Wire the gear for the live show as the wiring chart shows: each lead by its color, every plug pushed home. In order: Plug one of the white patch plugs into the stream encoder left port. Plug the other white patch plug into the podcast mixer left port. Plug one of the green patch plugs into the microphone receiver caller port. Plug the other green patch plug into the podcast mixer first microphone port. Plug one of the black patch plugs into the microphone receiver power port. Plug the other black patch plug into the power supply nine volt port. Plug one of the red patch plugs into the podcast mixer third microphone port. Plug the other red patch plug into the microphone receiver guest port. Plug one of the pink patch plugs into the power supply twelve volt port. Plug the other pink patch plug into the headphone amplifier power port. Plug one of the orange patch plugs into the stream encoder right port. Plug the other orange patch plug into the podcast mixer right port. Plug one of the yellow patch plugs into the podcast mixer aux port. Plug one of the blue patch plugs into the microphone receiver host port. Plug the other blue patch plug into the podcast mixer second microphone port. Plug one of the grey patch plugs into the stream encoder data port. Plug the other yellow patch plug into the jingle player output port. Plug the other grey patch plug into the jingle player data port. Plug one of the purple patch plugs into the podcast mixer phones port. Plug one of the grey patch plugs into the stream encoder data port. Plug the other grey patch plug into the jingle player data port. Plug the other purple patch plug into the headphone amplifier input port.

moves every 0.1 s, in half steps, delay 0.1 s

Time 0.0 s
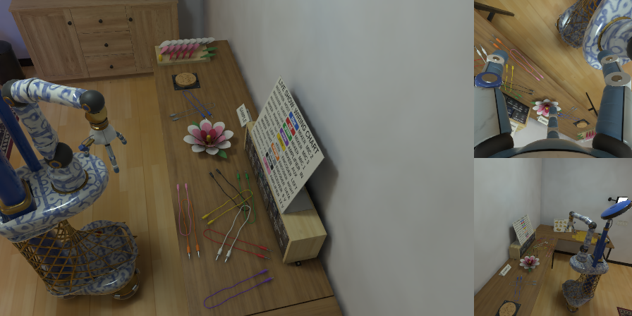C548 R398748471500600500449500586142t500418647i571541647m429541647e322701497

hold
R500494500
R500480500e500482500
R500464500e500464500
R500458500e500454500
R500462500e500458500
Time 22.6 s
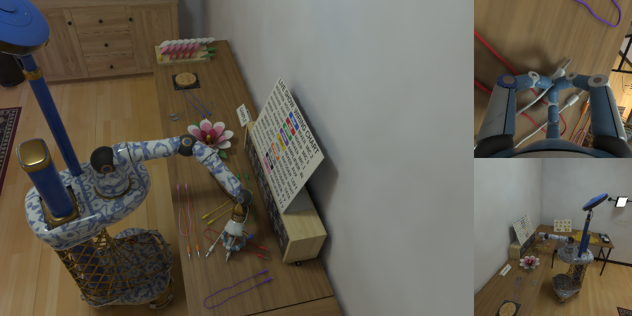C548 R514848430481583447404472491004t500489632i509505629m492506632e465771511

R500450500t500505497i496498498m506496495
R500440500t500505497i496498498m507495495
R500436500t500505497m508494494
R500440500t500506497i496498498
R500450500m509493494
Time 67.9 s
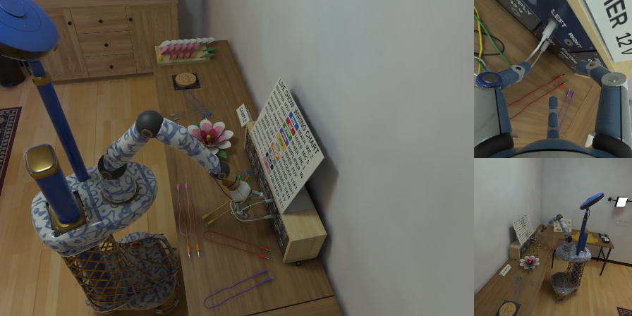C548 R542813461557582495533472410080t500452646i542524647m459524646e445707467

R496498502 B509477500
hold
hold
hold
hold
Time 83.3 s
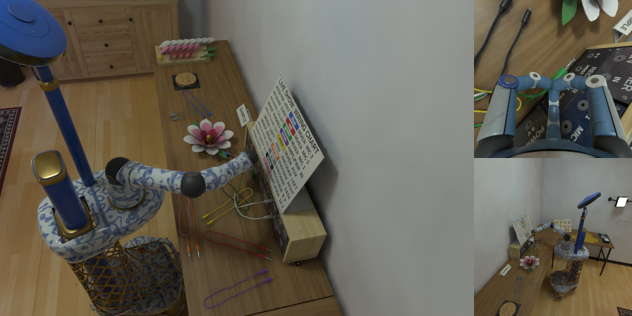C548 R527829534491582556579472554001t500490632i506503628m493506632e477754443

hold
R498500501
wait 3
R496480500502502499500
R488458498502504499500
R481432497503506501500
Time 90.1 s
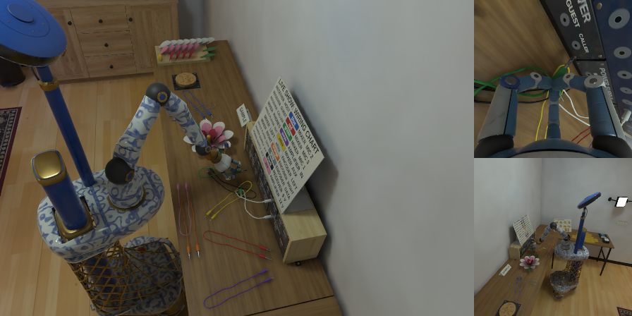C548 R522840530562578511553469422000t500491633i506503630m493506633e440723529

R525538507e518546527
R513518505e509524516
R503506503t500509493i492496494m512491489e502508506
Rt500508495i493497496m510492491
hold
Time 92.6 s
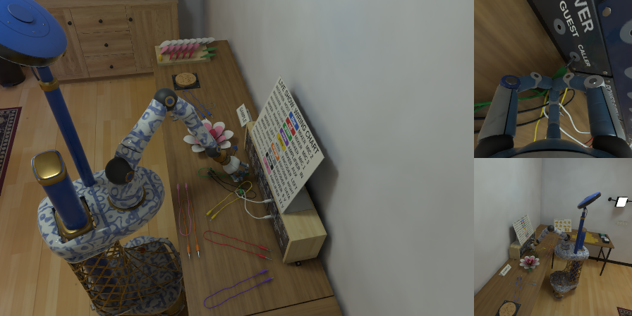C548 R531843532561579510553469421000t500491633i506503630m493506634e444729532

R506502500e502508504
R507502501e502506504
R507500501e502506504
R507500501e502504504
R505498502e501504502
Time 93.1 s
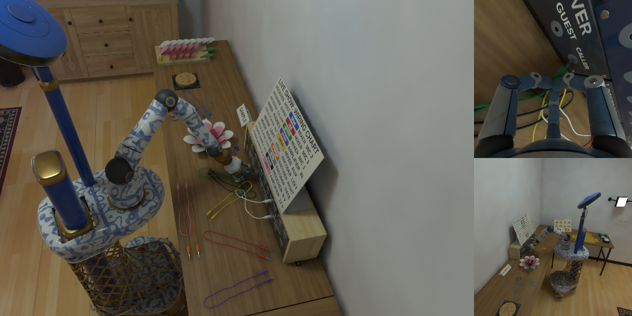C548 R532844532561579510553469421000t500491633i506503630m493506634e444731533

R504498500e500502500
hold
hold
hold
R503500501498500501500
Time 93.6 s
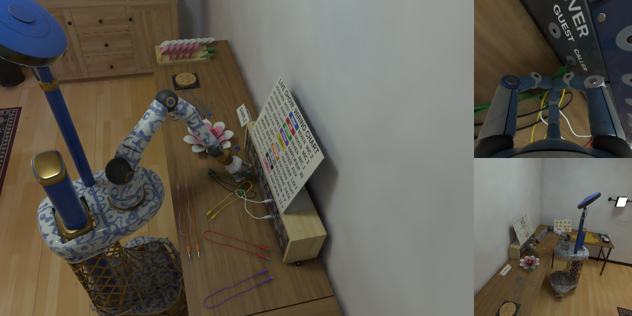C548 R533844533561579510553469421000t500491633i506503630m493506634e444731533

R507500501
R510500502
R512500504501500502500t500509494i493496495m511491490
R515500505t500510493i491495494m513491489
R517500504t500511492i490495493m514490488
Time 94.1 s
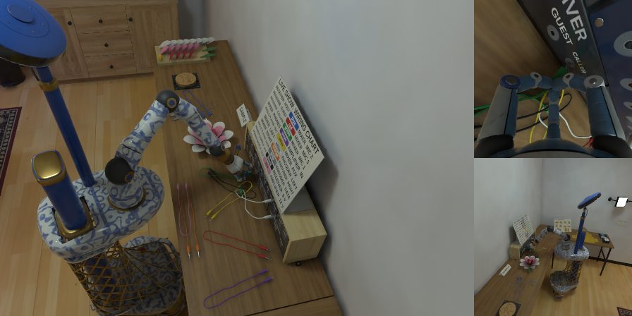C548 R535844533560580509553469421000t500491633i505503630m493506634e447731531

R512500504i490494492m515490487
R514500503
R516500502
R517500504
R517502504
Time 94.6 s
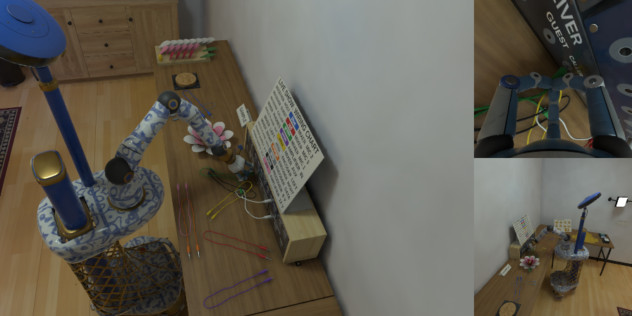C548 R537844534560580509553469421000t500491633i505503630m493506634e448731530

R514502503
R514500503
R514500503
R514502503
R514502503
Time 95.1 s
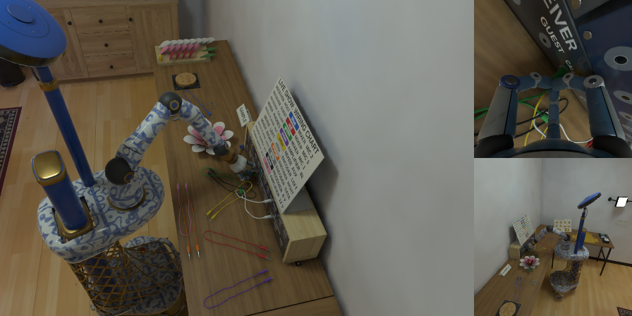C548 R538844534560580509553469421000t500491633i505503630m493506634e449732530

R516502502
R517502504
R517502504
Ri490495493
hold
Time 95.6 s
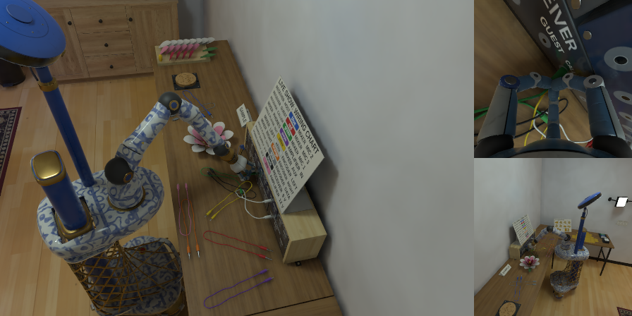C548 R539844534560580509553469421000t500490633i505502630m493505634e449733530

hold
R507502501t500509495i493497496m511492491e496508510
R499502498t500492506i508506508m495501504
R497502499t500471513i528517516m474514512
R497502499t500465512i532519514m466519512
R492496497t500472507i537522513m471517508
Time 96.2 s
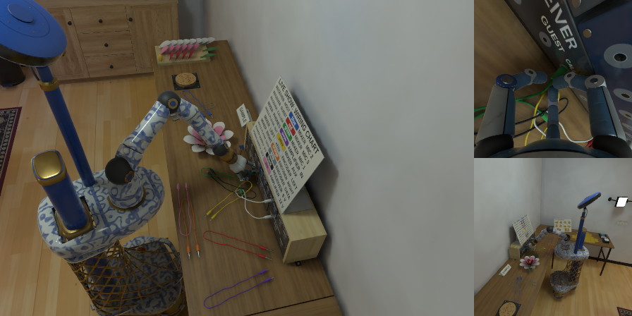C548 R537843534560579510553470421040t500466645i517509639m473516644e446733533

R482490494i533519508m485508502e478492509
R466466491i528517504e465468499
R452450488499500503500t500499499i524514501e462442481
R445436484500500504500t500498499i512507499e460422461
R442426485500500504500i496497500
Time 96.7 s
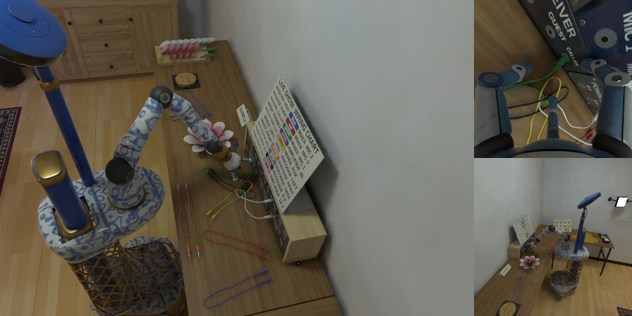C548 R528834531559580510553470421088t500453646i553531646m459524646e437723531

R440424486498500505500t500499500i490494500
R442422485498500505500i490494500
R442422485500500504500
R444424486500502504500i497498500
R450430489e454446411
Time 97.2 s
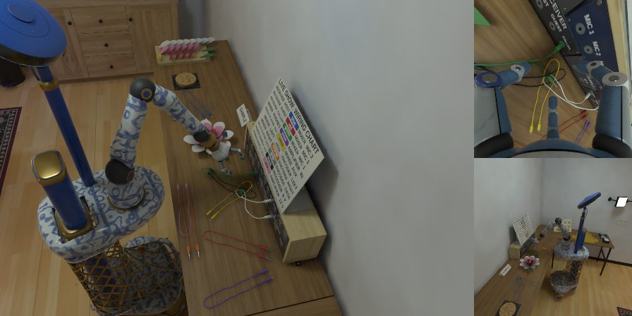C548 R513814528557582510554471421080t500452646i543525646m459524646e425702509

R456436488e449460430
R464452491e458472451
R476466495e471484467
R486482497e483492481
Re492498492
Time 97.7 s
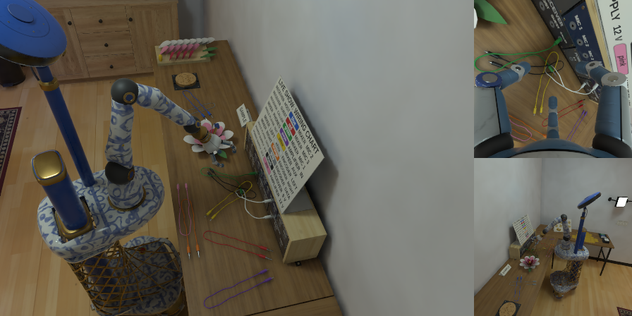C548 R505802526556582509554472421080t500452646i542524647m459524646e415695497

R500498500
hold
hold
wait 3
R500498500
R501492502502500499500
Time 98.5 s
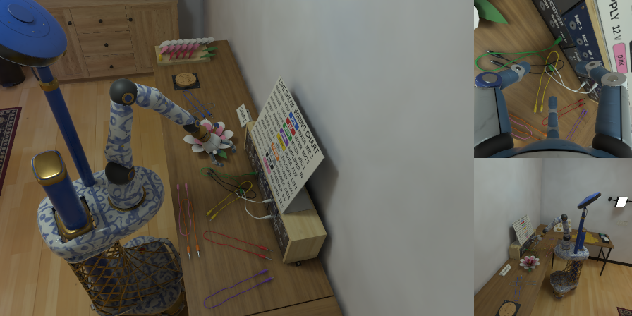C548 R505802526556582509554472421080t500452646i542524647m459524646e415695497

R503486501
R503480503503502497500e488496498
R504476505502504495500e483496501
R504470505504504494500e481496495
R506466504506504493500e482496488
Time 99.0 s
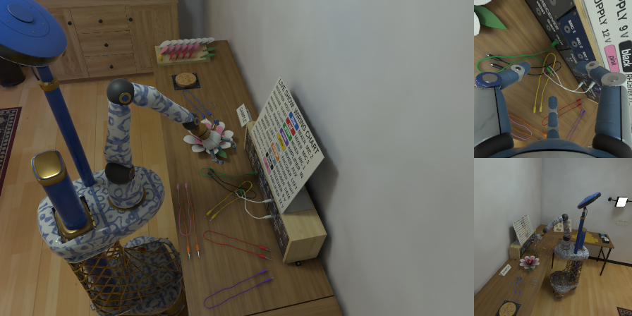C548 R506795527559580510551472419080t500452646i542524647m459524646e412694495

R506464504507504495500e481494486
R505460507508506494500
R505458507508506494500
R504458505511508495500e486494478
R505460502512508497500e488494477
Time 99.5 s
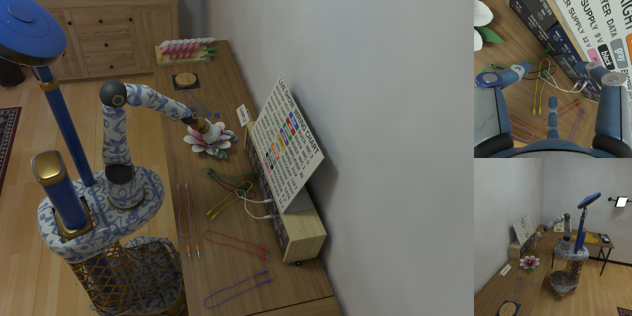C548 R507786528563577513546477414080t500452646i542524647m459524646e408692489

R503466503513508499500e491496473
R503470503513508501500e497496471
R503474501513510501500e503498471
R504482500512510504500e507498471
R503492501512510508500e515500474
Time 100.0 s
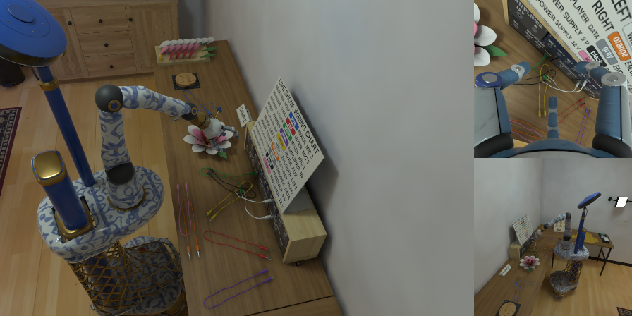C548 R508779529563576517539488409080t500452646i542524647m459524646e408691481

R504502498510510509500e520500476
R503510497509510511500
R502520499507510512500e533502486
R503528497505512513500e533504495
R501536502502510514500e534506503
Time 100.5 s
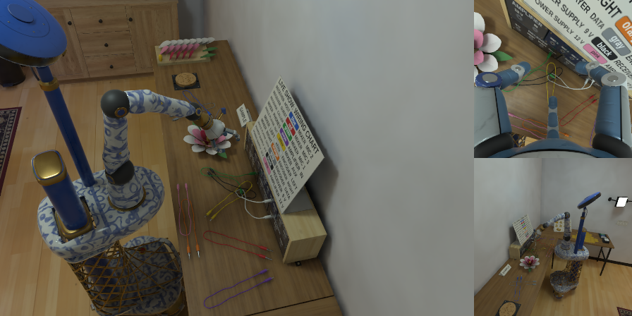C548 R509783528557581517531498405080t500452646i542524647m459524646e415692477

R501540497500510515500e536508509
R499542498497510514500e535508516
R497544497494510511500e533508521
R497544497491510510500e531510526
R498542494489510509500e526510530
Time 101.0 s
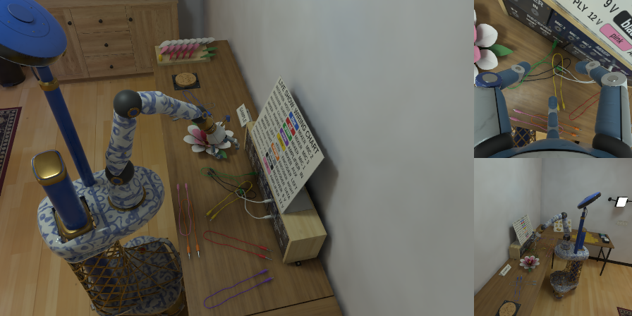C548 R508796527547588508521497402080t500452646i542524647m459524646e424694481

R498540494488508507500e522510536
R498536494487508505500e515510537
R497530493487508505500e512510538
R499526492486508504500e507510538
R500518494487506501500e504508535
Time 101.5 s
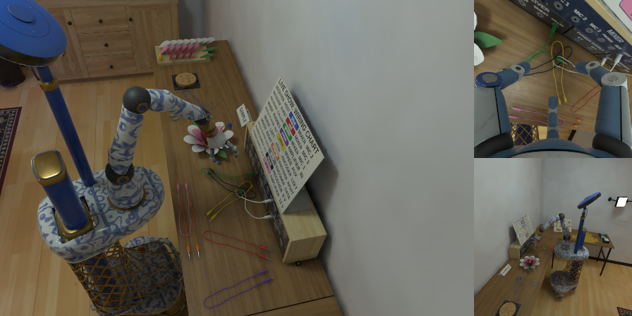C548 R508804525543590496515488402080t500452646i542524647m459524646e428697491

R500514494488504498500e501508532
R500510496490504498500e497506529
R500508496490504498500e496506528
R501504497490504498500e495506524
R501502497492502497500
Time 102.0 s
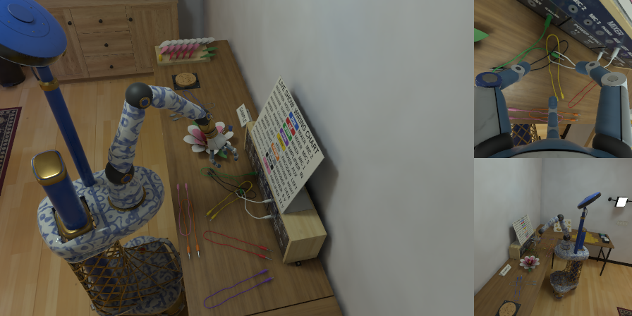C548 R508807524544589486512478403080t500452646i542524647m459524646e428698498

R501500497495502498500
hold
hold
hold
R500518500
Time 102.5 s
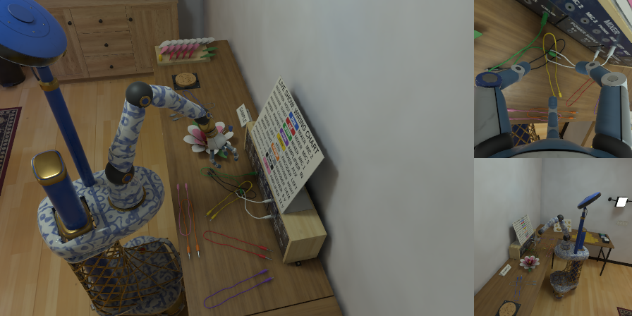C548 R508807523545588483511476403080t500452646i542524647m459524646e428699499

R500540500e510512528
R502564499e520522543
R506578498499500498500e528532551
R517582493e534540555
R524576490e530544557
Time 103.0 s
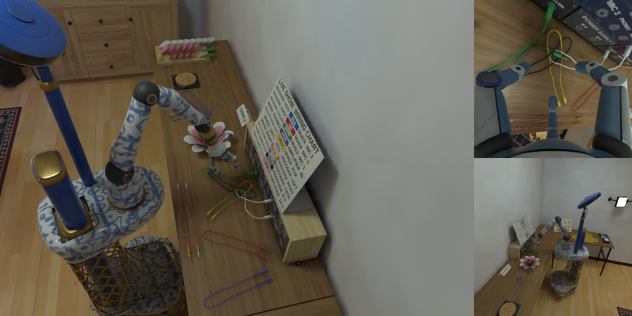C548 R510823522545588482510475404080t500452646i542524647m459524646e434706510

R524556490e521538550
R518536492e513530536
R509518496e506516519
Re501506508
hold
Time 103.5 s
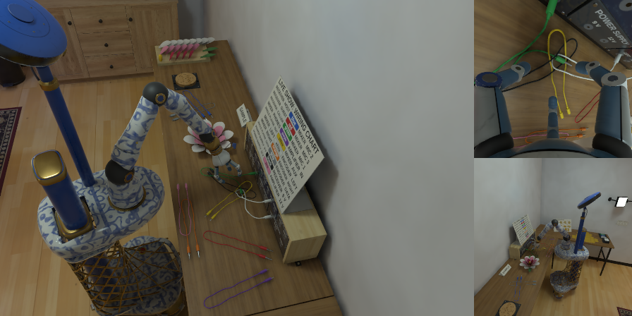C548 R513832521545588483510476404080t500452646i542524647m459524646e437712518

hold
R503502501500506500500t500503500i497499500m503499500
R506508504499514498500t500508495i493496495m507496495
R511514506498520496500t500512491i490494490m510494490e498526536
R514516507498526494500t500512488i489494487m511494487e496536547
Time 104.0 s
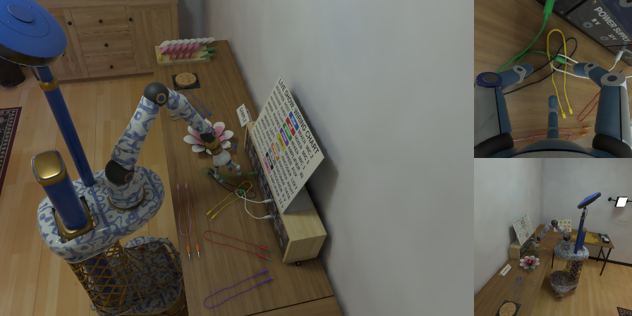C548 R515834521544587478502475403063t500460642i534520642m466520642e438715521

R515518511498530494500t500512491i490494491m510494491e497542549
R515520511498532494500t500506499i498499501m502499501e501546549
R515520511496534495500t500495505i499500499m500500499e502550547
R515520509496534495500t500496500i498499498m502499498e503552544
R513520510497530497500t500500496i498499497m502499497e502552540
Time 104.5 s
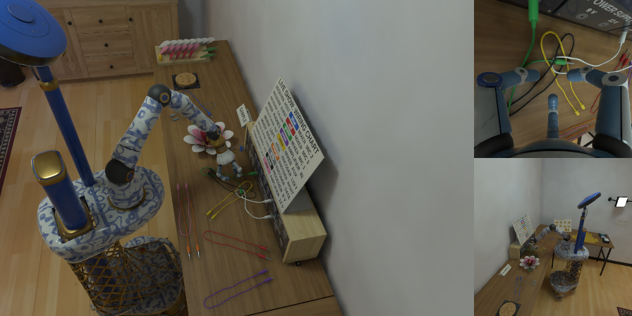C548 R519839523540584463472473408048t500466637i526516634m473515634e438727534

R512516508497526497500t500505495i498499499m502499499e502548536
R509512507497520497500i499499500m502499500e501540528
R507508506498514496500t500503500e501528517
R503504501t500500501e499516509
R502502499500502500500t500501499i494496497m506497497
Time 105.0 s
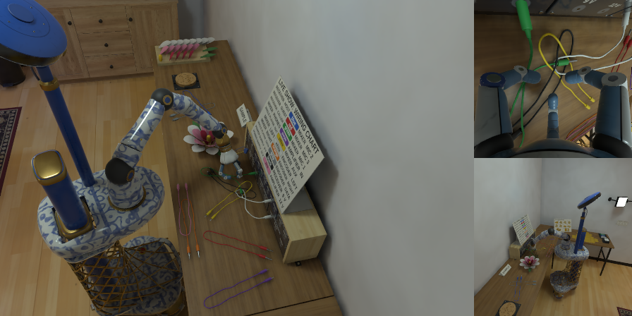C548 R521842525535583456457472414041t500471633i525514633m476514633e439736540

Rt500501500i499500500m500500499
Rt500501499m499501500
R501500497t500503500i499499501m501499501
R508508494t500508500i496497500m503498501e502512506
R515520489t500505500e506524510
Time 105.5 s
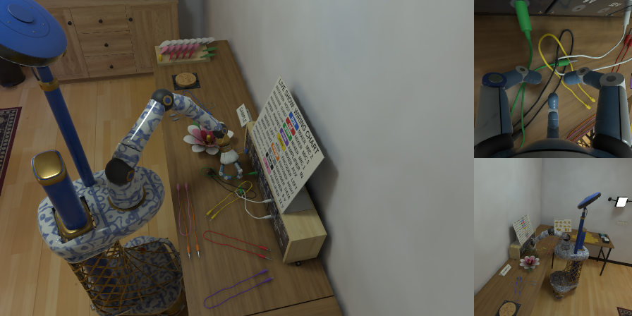C548 R521842524535583456457472414034t500475633i521512633m478512632e439737540

R518528490t500504500i496498500m504498500
R518528490t500503500i496498500m504498500
R515530494m504498500
R509528501t500503500
R505518502t500501499i497498498m503498498
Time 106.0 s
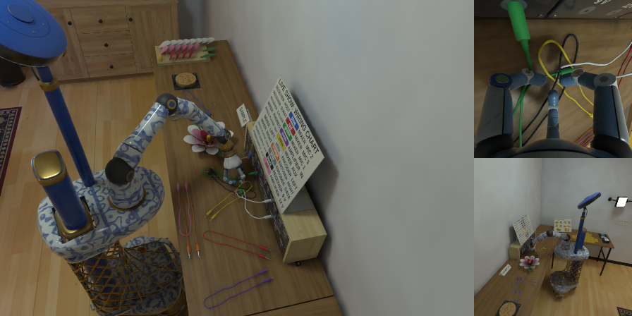C548 R525850523534583455457472414022t500480633i516509632m484510633e443744541

Rt500501500i499500500m501499500
Rt500502499i496498498m504498498
Rt500505497i493496496m508496496
Rt500500501i501500501m499501501
R499504498
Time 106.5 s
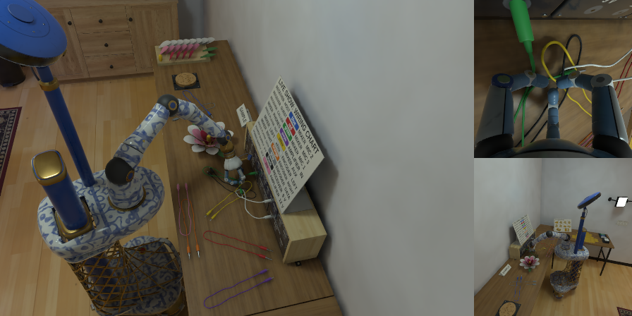C548 R526851523535583456457472414011t500484630i511506630m489507630e443745541

R499508498t500497503
R500510500m498501501
R500510500
R500510500
R500510500
